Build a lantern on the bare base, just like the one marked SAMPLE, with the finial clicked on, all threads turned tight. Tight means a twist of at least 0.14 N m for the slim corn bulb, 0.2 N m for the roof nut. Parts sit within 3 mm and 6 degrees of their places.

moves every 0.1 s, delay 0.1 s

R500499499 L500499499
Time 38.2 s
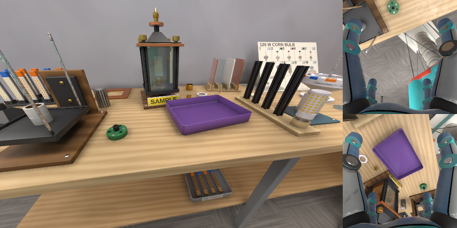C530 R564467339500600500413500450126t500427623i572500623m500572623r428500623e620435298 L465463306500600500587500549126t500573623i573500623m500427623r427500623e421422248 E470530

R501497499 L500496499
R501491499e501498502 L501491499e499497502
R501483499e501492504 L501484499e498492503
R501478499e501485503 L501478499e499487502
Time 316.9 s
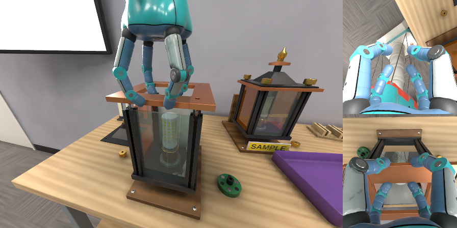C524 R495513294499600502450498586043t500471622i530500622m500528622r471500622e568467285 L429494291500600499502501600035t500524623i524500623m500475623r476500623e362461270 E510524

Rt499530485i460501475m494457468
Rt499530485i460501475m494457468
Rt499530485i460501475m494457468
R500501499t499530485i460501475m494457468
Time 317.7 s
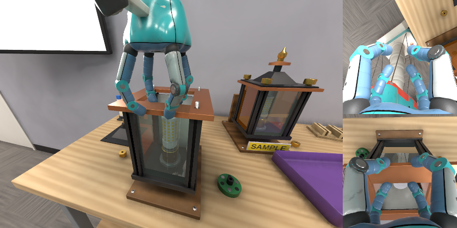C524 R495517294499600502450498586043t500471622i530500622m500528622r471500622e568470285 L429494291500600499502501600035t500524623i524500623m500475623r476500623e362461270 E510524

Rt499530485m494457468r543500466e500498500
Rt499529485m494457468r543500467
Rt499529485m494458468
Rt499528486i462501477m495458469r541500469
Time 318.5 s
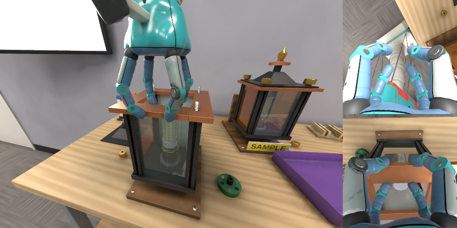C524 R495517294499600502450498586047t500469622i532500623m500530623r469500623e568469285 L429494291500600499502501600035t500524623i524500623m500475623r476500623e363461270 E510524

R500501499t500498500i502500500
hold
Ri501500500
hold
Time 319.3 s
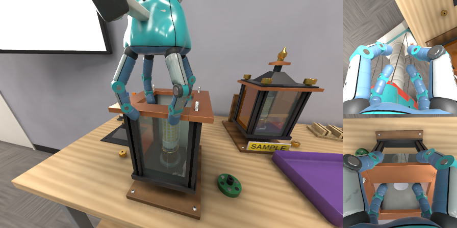C524 R496513293499600502450498586077t500456623i544500623m500546623r454500623e568468285 L430496293500600499503501600036t500525623i524500623m500475623r476500623e363462271 E510524

R517474494t500498500m500501500r499500500 L507521530500503500500e507514517
R534480488 L509527537500504500500e511520522
R545486484 L511530540501504500500e512518521
R549490483499500499500e547496491 L511531541501504500500e514519522
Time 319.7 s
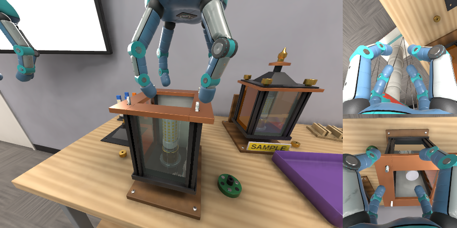C524 R512505288499600502450497586078t500454623i545500623m500546623r454500623e581464284 L434509310499600499509501600036t500525623i524500623m500475623r475500623e368469280 E510524

R548492483e549484485 L509530541501504500500
R548492482e549485481 L509531541501504500500
R549492482e547493478 L510531541501505500500
R548492483e547498475 L510530542501505499500
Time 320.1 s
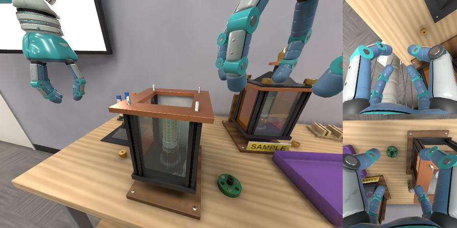C524 R531503281499600502450498586078t500454623i545500623m500546623r454500623e603459275 L438521326499600499515501599036t500525623i524500623m500475623r475500623e376479289 E510524

R549492482 L510531542501504499500
R549492482 L510531542501504500500
R549492482499500499500 L510531542501504500500
R548492483 L510530542501504500500
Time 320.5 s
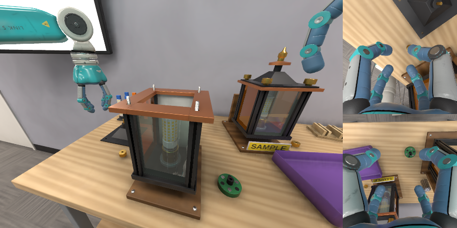C524 R555499273499600501450499586078t500454623i545500623m500546623r454500623e623458260 L443538347500600499522501598036t500525623i524500623m500475623r475500623e387487297 E510524

R548492483 L510530542501504499500
R548492482 L510530541501505499500
R548492482 L508528533501504500500
R547492482499500499500 L506524523
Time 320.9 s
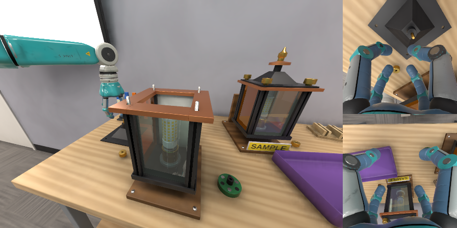C524 R574496266499600501450499586078t500454623i545500623m500546623r454500623e638456234 L447550362500600499527501596036t500525623i524500623m500475623r475500623e403492303 E510524

R541493484 L503517512501501500500
R533493487
R521495492
L499498500
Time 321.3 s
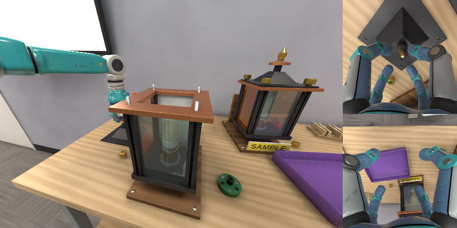C524 R589494261500600500450499586078t500454623i545500623m500546623r454500623e642452213 L448555365500600500528500596036t500525623i524500623m500475623r475500623e408494305 E510524

hold
R500499500 L500499500
hold
hold
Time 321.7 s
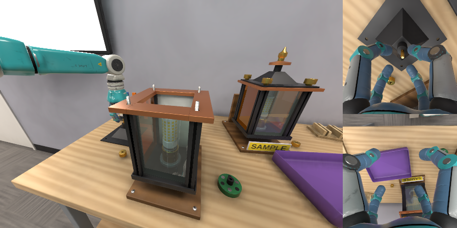C524 R589494261500600500450500586078t500454623i545500623m500546623r454500623e642452213 L448555365500600500528500596036t500525623i524500623m500475623r475500623e408494305 E510524

hold
L501507501t500495500i496500500m500505500r504500500
L503515503
L502518502t500495500m500505500r504500500
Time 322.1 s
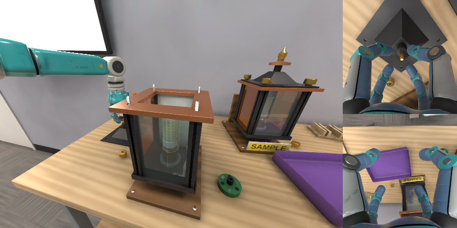C524 R589494261500600500450500586078t500454623i545500623m500546623r454500623e642452213 L449559366500600500528500596028t500521623i522500623m500479623r478500623e410495305 E510524

L501516500t500495500i496500500m500505500r505500500
L499509499t500495500i496500500m500505500
L500502499t500495500i496500500m500505500r505500500
Lt500495500i496500500m500505500r505500500
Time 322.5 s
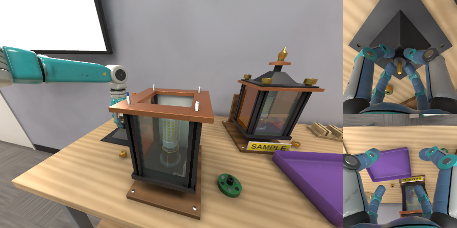C524 R589494261500600500450500586078t500454623i545500623m500546623r454500623e642452213 L449563366500600500528500596018t500516623i518500623m500484623r483500623e411498304 E510524

Lt500501500i496500500m500505500r505500500
Lt500501499i496500500m500501499r505500500
Lt500497499i499500499m500503498r502500499
Lt500484492i481500489m500521487r519500488
L500498500t500473483i466500474m500535473r534500473
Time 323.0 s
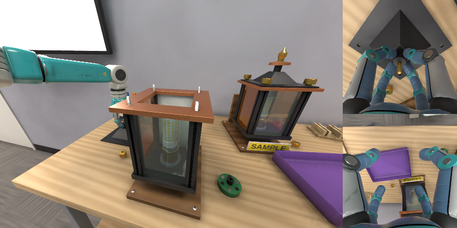C524 R589494261500600500450500586078t500454623i545500623m500546623r454500623e642452213 L449563366500600500528500596017t500515623i516500623m500485623r485500624e411498304 E510524

L500492500t500468474i460500461m500542459r540500460
L499485499t500469475i460500462m500541460r539500462
L500479499r538500463
L501478499
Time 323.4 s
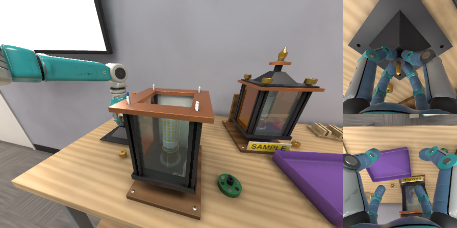C524 R589494261500600500450500586078t500454623i545500623m500546623r454500623e642452213 L448560366500600500528500596012t500512622i515500622m500486622r488500622e410496305 E510524

L500485500
L500493500
hold
hold
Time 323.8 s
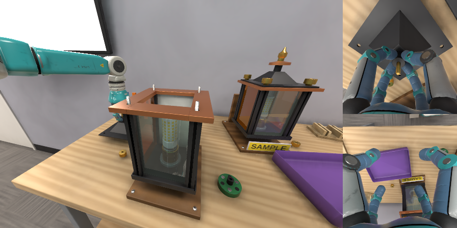C524 R589494261500600500450500586078t500454623i545500623m500546623r454500623e642452213 L449556366500600500528500596012t500512622i515500622m500486622r488500622e409494305 E510524

hold
hold
L501497498
hold
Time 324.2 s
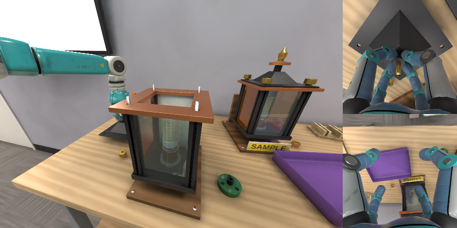C524 R589494261500600500450500586078t500454623i545500623m500546623r454500623e642452213 L449556366500600500528500596012t500512622i515500622m500486622r488500622e409494305 E510524

Li460499462m500541459r537499464
hold
hold
L504483494500504500500
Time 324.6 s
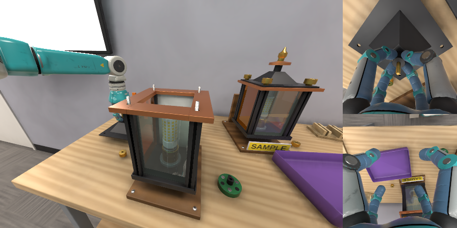C524 R589494261500600500450500586078t500454623i545500623m500546623r454500623e642452213 L449556366500600500528500596012t500512622i515500622m500486622r488500622e409494305 E510524

L508468489501508500500
L511456484501511500500i460499462m501541459r537499464
L513451481500512500500i460499462m501541459r537499465
L514448481500513500500i460499462m501541459r537499465
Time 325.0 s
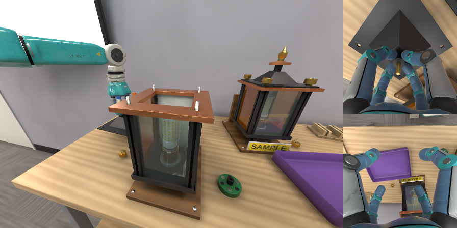C524 R589494261500600500450500586078t500454623i545500623m500546623r454500623e642452213 L453539360500600501543499590012t500512622i515500622m500486622r488500622e404487305 E510524

L514448481500514500500i460499462m501541459r537499465
L514448481500514500500i460499462m501541459r537498465
L514449481500514500500i460499462m501541459r537498465
L515448480500514500500i460498462m501541459r537498465e500464501
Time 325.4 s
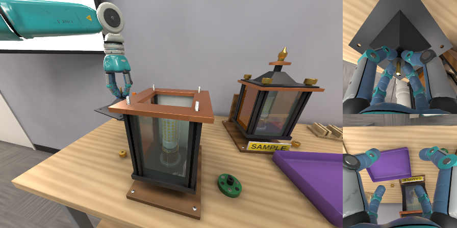C524 R589494261500600500450500586078t500454623i545500623m500546623r454500623e642452213 L459520353500600501559499581012t500512622i515500622m500486622r488500622e403477306 E510524

Re500500500 L516450479499515500500i460498462m501541459r537498465e502458500
L519454474500517500500i460498462m501541459r537498465e504460499
L523463469500519500500i460498462m501541459r537498465e505467498
L526476464500524500500i460498462m501541459r537498465e508474499
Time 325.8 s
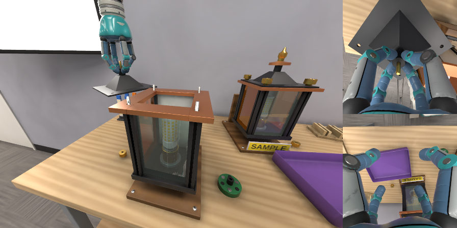C524 R589494261500600500450500586078t500454623i545500623m500546623r454500623e642452213 L466500342500600502577499564012t500512622i515500622m500486622r488500622e404460306 E510524

L530488460500530501500i460498462m501541459r537498465
L532494457500533501500i460498462m501541458r537498465
L533495457500532501500i460498462m501541458r537498465
L532495457500532501500i460498462m501541458r537498465
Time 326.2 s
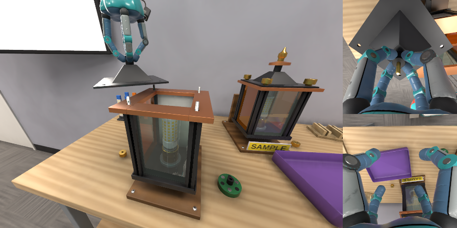C524 R589494261500600500450500586078t500454623i545500623m500546623r454500623e642452213 L481496322499600503599500517012t500512622i515500622m500486622r488500622e411456307 E510524

L531495458500530500500i460498462m501541458r537498466
L527496465500525500500i460498462m501541458r537498466e522494503
L520497473500519500500i460498462m501541458r537498466e518487500
L510497485500510500500i460498462m501542458r537498466e509490499
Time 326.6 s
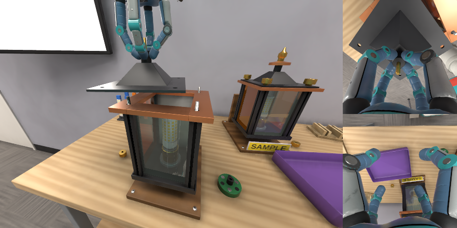C524 R589494261500600500450500586078t500454623i545500623m500546623r454500623e642452213 L492495308499600503598501481012t500512622i514500622m500486622r488500622e421453308 E510524

L503497494500504500500i460498462m501542458r537498466e503494499
Li460498462m501542458r537497467
Li460498462m501542458r537497467
Li460498462m501542458r537497467
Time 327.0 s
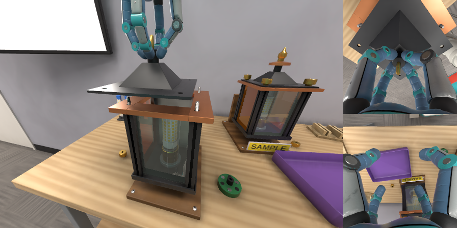C524 R589494261500600500450500586078t500454623i545500623m500546623r454500623e642452213 L494495305499600503597501474012t500512622i514500622m500486622r488500622e422452308 E510524

Li460498462m501542458r537497467
L503499501i460498462m501542458r536497467
L511501505i460498462m501542458r536497467
L516503508i460498461m501542457r536497467
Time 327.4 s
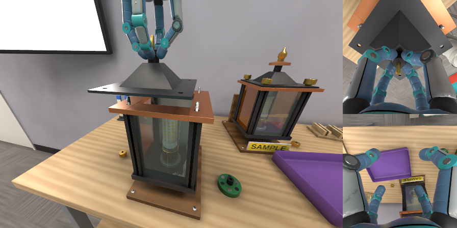C524 R589494261500600500450500586078t500454623i545500623m500546623r454500623e642452213 L495496306500600503597501475012t500512622i514500622m500486622r488500622e424453308 E510524

L516503508i460497461m501542457r536497467
L511502505i460497461m501542457r536497467
L505501502i460497461m501542457r536497467
L501501500i460497461m501542457r536497467
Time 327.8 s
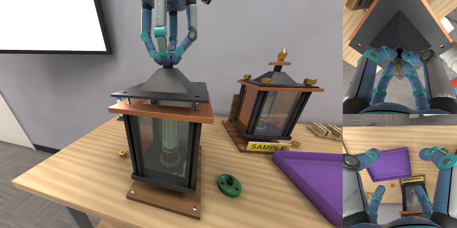C524 R589494261500600500450500586078t500454623i545500623m500546623r454500623e642452213 L501498309499600503597501475012t500512622i514500622m500486622r488500622e428454309 E510524

L500501499i460497461m501542457r536497467
L500501499i460497462m501542458r536497468
L500501499i460497462m501542458r536497468
L499501498i460497461m501542457r536497468
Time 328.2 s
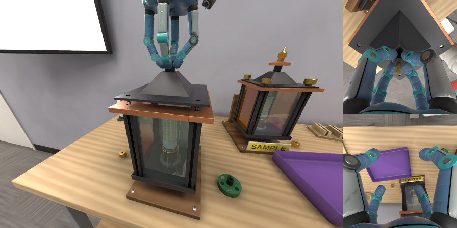C524 R589494261500600500450500586078t500454623i545500623m500546623r454500623e642452213 L501499309499600503597501475012t500512622i514500622m500486622r488500622e428455309 E510524

Li460497461m501542457r536497468
L500497499i460497461m501542457r536497468
Li460497461m501542457r536497468
Li460497461m502542457r536497468
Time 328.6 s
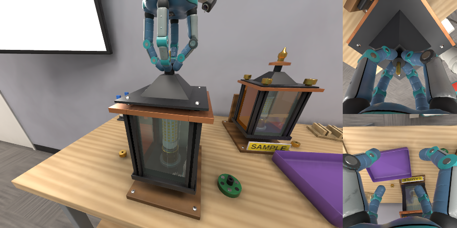C524 R589494261500600500450500586078t500454623i545500623m500546623r454500623e642452213 L501500309500600503597501475012t500512622i514500622m500486622r488500622e428455309 E510524

L500500499i460497461m502542457r536497468
L500505499i460497461m502542457r536497468
L500506499t501471476i460497461m502542457r536496469
Lt501471476i460497461m502542457r536496469
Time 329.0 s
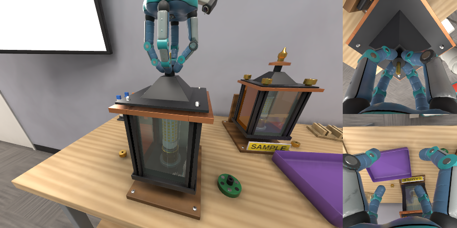C524 R589494261500600500450500586078t500454623i545500623m500546623r454500623e642452213 L501502309500600503597501475012t500512622i514500622m500486622r488500622e428456309 E510524

Lt501471476i460497461m502541458r536496469
Lt501471476i460497461m502541458r536496469
Lt501471476i460497461m502541458r535496469
L499500499t500483490i475498484m501526483r521498487
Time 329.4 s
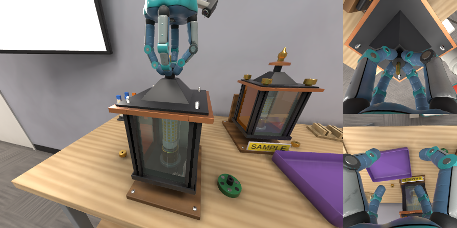C524 R589494261500600500450500586078t500454623i545500623m500546623r454500623e642452213 L501502309500600503597501475012t500512622i514500622m500486622r488500622e428456309 E510524

Lt500500501i499500500m500501500r501500500
Lt500501500i501500500m500499500r499500500
Lt500502500i502500500m500498500r498500500
L500501499
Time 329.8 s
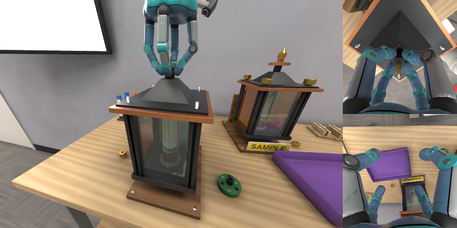C524 R589494261500600500450500586078t500454623i545500623m500546623r454500623e642452213 L501502309500600503597501475017t500515623i517500623m500484623r486500623e428456309 E510524

Lt500501499
Li500500499
hold
L499498499t500507500i507500499m500492499r492500500
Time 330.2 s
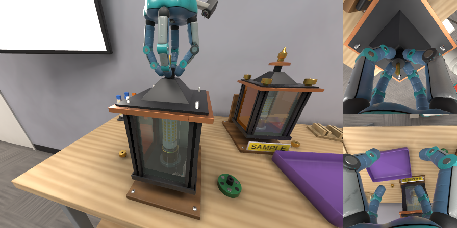C524 R589494261500600500450500586078t500454623i545500623m500546623r454500623e642452213 L501503309500600503597501475019t500516622i518500622m500483623r485500622e428456309 E510524

L500495499t500508501i509500500m500490499r491500500
L500486499t500507501i507500501m500492500r491500501
L500474499i503500501m500496501
L495471501500492500500t500504501i502500501m500497501r495500501
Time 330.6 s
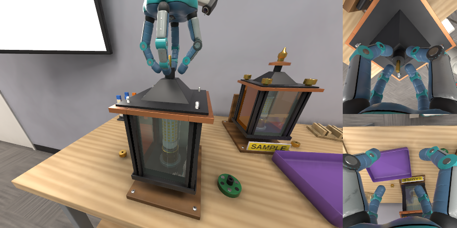C524 R589494261500600500450500586078t500454623i545500623m500546623r454500623e642452213 L501497309500600503597501475035t500523623i525500623m500475622r477500623e428453309 E510524

L488477505500479500500
L482485508500469499500t500503500r497500500
L477495510500464498500i501500500
L476503510500463499500
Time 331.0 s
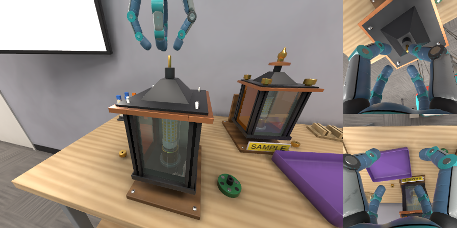C524 R589494261500600500450500586078t500454623i545500623m500546623r454500623e642452213 L494490313500600503599500517040t500527623i526500623m500473623r473500623e422449307 E510524

L478510509500463499500
L480515509500463499500
L480517509500461499500
L479518509500461499500
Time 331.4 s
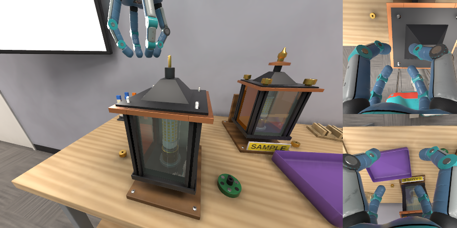C524 R589494261500600500450500586078t500454623i545500623m500546623r454500623e642452213 L484497317500600502573499569041t500527623i527500623m500473623r473500623e412451306 E510524

L478519509499461499500
L478519510500461499500e482504495
L478519510500461500500
L477520509500461500500
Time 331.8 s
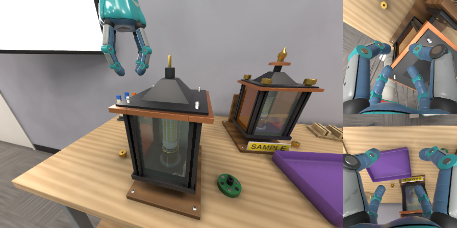C524 R589494261500600500450500586078t500454623i545500623m500546623r454500623e642452213 L476505322500600501529499596041t500527623i527500623m500473623r473500623e404454304 E510524

L478523509500463500500
L481530509500467499500
L484541507500473500500
L487547505500479500500
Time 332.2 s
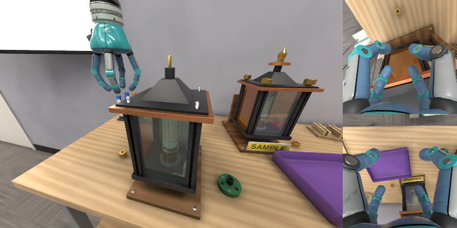C524 R589494261500600500450500586078t500454623i545500623m500546623r454500623e642452213 L467518326500600501475499597041t500527623i527500623m500473623r473500623e397460303 E510524

L490549504500482500500
L491551503500483500500
L491551503500485500500e499523501
L491550503500485500500
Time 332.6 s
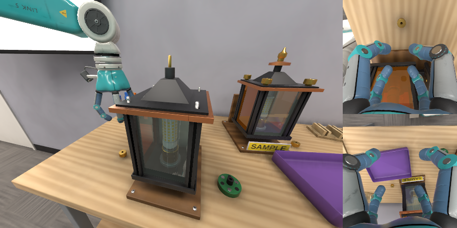C524 R589494261500600500450500586078t500454623i545500623m500546623r454500623e642452213 L462543328500600500447500585041t500527623i527500623m500473623r473500623e396470303 E510524

L492549503501485500500
L493544503501487500500
L494534502500490500500
L496522501500494500500
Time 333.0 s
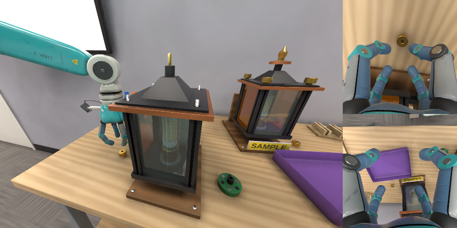C524 R589493261500600500450500586078t500454623i545500623m500546623r454500623e642452213 L459562330499600500431500573041t500527623i527500623m500473623r473500623e397481303 E510524

hold
L499500499
L500498499
hold
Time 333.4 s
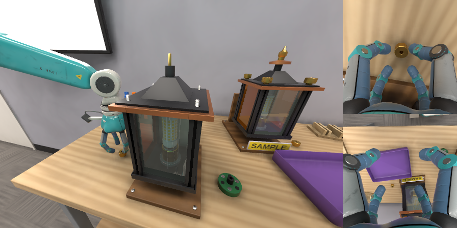C524 R589493261500600500450500586078t500454623i545500623m500546623r454500623e642452213 L458565330499600500430500571041t500527623i527500623m500473623r473500623e397482303 E510524

L500502500t500495500i495500500m500505500r505500500
L499508501
L499512501m500505500r505500500
L499512501t500495500i495500500m500505500r505500500
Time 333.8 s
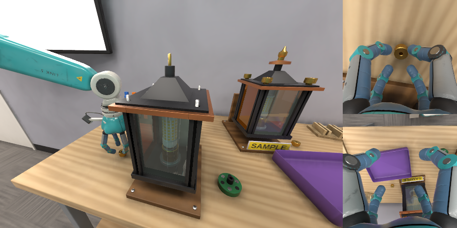C524 R589494261500600500450500586078t500454623i545500623m500546623r454500623e642452213 L458569331499600500430500571032t500523623i523500623m500477623r477500623e398484303 E510524

L499508500t500495500i495500500m500505500r505500500
L500503499i495500500m500505500r505500500
Lt500495500i495500500m500505500r505500500
Lt500495500i495500500m500505500r506500500
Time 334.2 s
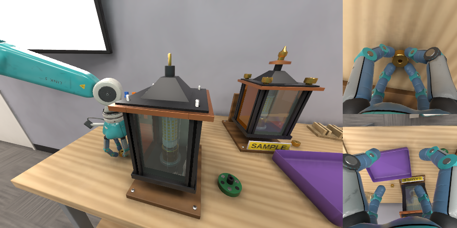C524 R589494261500600500450500586078t500454623i545500623m500546623r454500623e642452213 L458571331499600500430500571023t500518623i518500623m500481623r481500623e398486303 E510524

Lt500501500i495500500m500501500r500500499
Lt500488493i482500490m500519490r519500490
Lt500476483i467500474m500534474r534500474
L500498500t500472480i463500468m500538468r539500468
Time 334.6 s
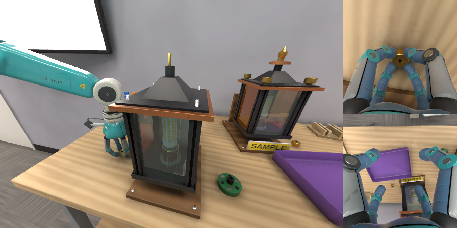C524 R589494261500600500450500586078t500454623i545500623m500546623r454500623e642452213 L458571331499600500430500571019t500516623i515500623m500484623r483500623e398486303 E510524

L500494500t500477486i469500477m500532476r533500476
L500489500t500478486i470500478
L500484500
L499481499
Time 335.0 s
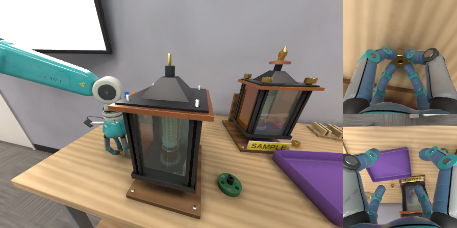C524 R589493261500600500450500586078t500454623i545500623m500546623r454500623e642452213 L458567331499600500430500571018t500516622i515500622m500484622r483500623e397484303 E510524

L499484499
hold
Lt500475484i467500473m500535472r536500472
Lt500473480i464500468m500538467r539500467
